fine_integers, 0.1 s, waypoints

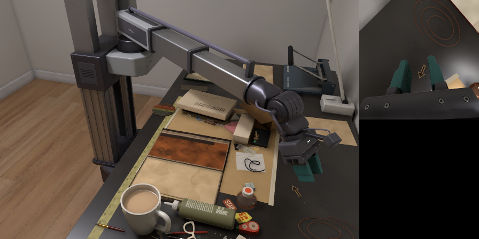R 802 -601 87, 49 -29 -82, -51 -86 0, 32. Base. Camera 638 -1207 617, -24 79 -56, 96 29 0
80247,-60122,8678,27524,-7633,8605,3235,0,0,0

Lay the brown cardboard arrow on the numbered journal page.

80272,-60143,4119,27559,-7561,8616,3277,2,-14,0
